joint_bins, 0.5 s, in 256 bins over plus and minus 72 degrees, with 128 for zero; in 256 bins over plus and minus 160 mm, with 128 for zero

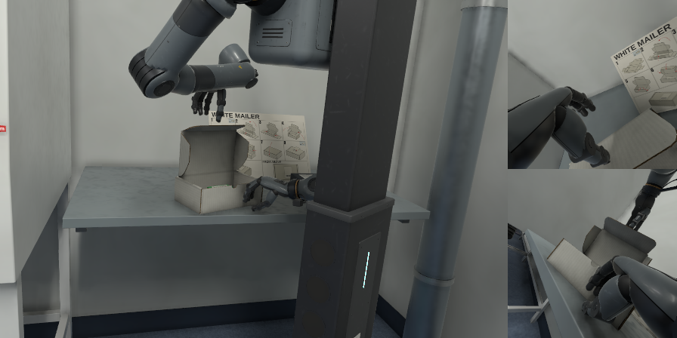R joints 9 41 -99 74 -88 -73 147, 285 -109 828, 61 19 -77, 74 22 64, 19, tips 17 29 123, 25 65 125, 6 65 125, -14 65 121. L joints 40 20 -72 108 0 -86 78, 482 -95 1083, 13 -2 -99, -98 15 -13, 73, tips 17 -2 124, 28 -91 125, 6 -91 125, -17 -91 121. Torso joints 872. Base. Camera -540 841 1224, 64 -74 -22, -74 -67 8

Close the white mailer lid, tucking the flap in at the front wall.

128 128 128 129 128 129 127 52 128 128 128 128 128 128 128 128 128 128 128 128 120 129 122 128 131 129 131 191 128 127 128 128 128 128 128 129 128 128 128 128 128 128 128 128
